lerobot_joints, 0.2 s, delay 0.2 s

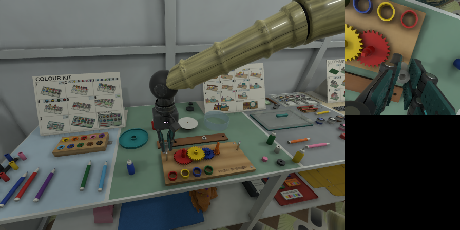R joints 147 31 46 126 -52 -62 68, 548 -85 912, 0 0 -100, 3 100 0, 14. Torso joints 436. Base. Camera 137 -20 1305, 82 -18 -54, -21 -98 0
{"j1.pos": 146.5, "j2.pos": 30.9, "j3.pos": 45.9, "j4.pos": 125.7, "j5.pos": -52.1, "j6.pos": -61.5, "j7.pos": 67.6, "grip.pos": 13, "t1.pos": 435.9, "forward.pos": 0.0, "left.pos": 0.0, "turn_left.pos": 0.0}

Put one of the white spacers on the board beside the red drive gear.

{"j1.pos": 146.4, "j2.pos": 30.8, "j3.pos": 45.5, "j4.pos": 125.7, "j5.pos": -52.4, "j6.pos": -60.9, "j7.pos": 67.9, "grip.pos": 0, "t1.pos": 435.8, "forward.pos": 0.1, "left.pos": 0.0, "turn_left.pos": 0.0}
